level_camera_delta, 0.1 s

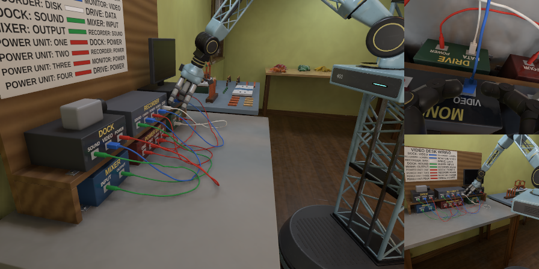R -95 266 1166, -42 90 7, -9 3 -100, 26, tips 0 -26 158, 30 122 159, 0 23 160, -30 121 160. Camera 421, 1 35 94, 100 -2 0

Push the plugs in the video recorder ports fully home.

R514473486499501499494t500503499i500500500m500494497r500501499
